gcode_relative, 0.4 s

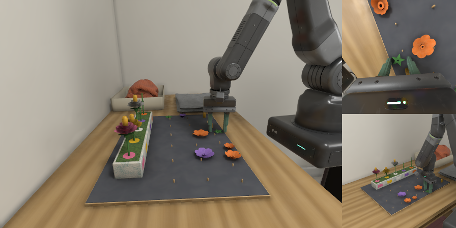R 406 -84 25, 0 0 -100, 96 -29 0, 43. Camera 673 522 309, -14 -94 -33, -99 16 -3

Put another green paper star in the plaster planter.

G91 G1 X0.1 Y-0.1 Z-1.4 A0.0 B-0.4 C0.0 S40.0
